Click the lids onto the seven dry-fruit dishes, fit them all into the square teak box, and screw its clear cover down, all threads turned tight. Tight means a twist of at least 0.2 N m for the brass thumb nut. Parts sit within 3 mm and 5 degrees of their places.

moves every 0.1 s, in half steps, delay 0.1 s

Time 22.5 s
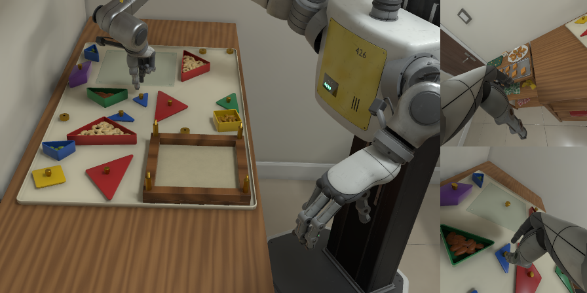C535 R450686592499600500521500598013t515530634i516572636m507547580r489544571e484604635 L554644403500600500590500544103t509510633i525388635m506387635r489387631e666584415

R504518501
hold
hold
R502510500
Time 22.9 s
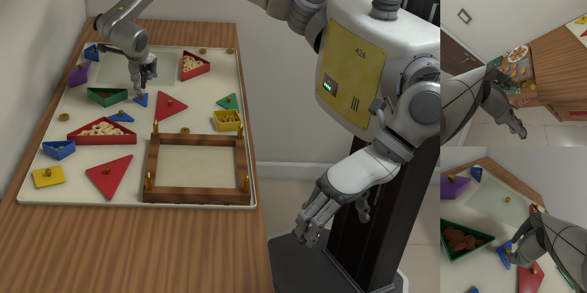C535 R450689591500600500522500598013t515530634i516572636m507547580r489544571e483606634 L554644403500600500590500544103t509510633i525388635m506387635r489387631e666584415

R502522500t500501500i500497500
R502524500t501504500i501493500
R502520500
R502512500t501504500i501493499
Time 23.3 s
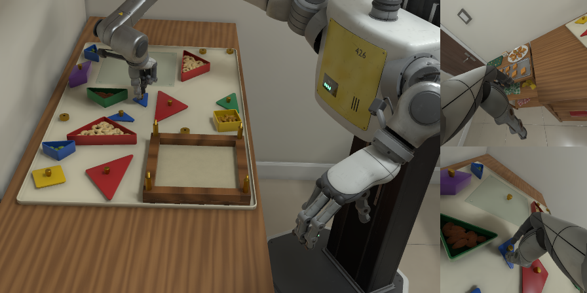C535 R450693591500600500522500598009t516532634i517568636m507547580r489544571e482608633 L554644403500600500590500544103t509510633i525388635m506387635r489387631e666584415

Rt500504500i500493499
Ri500494500
Rt500501500i499500500
Rt500505498i500496498
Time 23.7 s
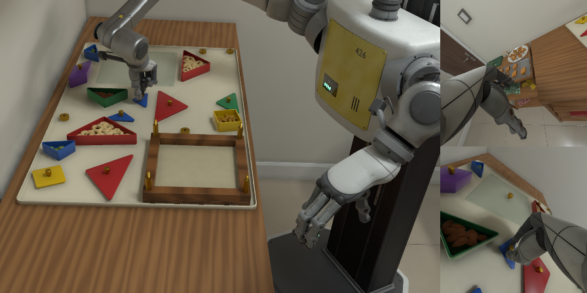C535 R450694591500600500522500598003t516535634i517562636m507547580r489544571e482609633 L554644403500600500590500544103t509510633i525388635m506387635r489387631e666584415

R502498502t501510497i502491496m500500497r500500497
R502494502t501514496i502487495
R502488502t501513496m500500496r500500497
R502482500t501513496i502487495m500500497r500500497
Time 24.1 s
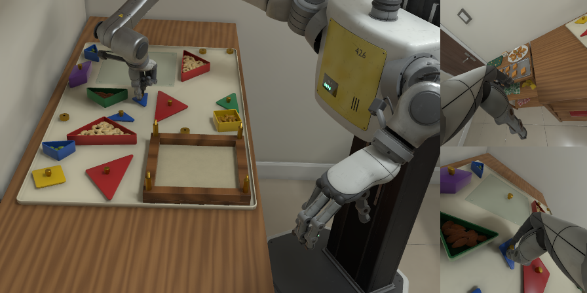C535 R450694591500600500522500598001t516537634i517561635m507547577r489544568e482609633 L554644403500600500590500544103t509510633i525388635m506387635r489387631e666584415

R502480500t501513496m500500497r500500497
Rt500513496m500500497r500500497
R502496500t500513496m500500497r500501497
Rt500513496m500500497r500501497
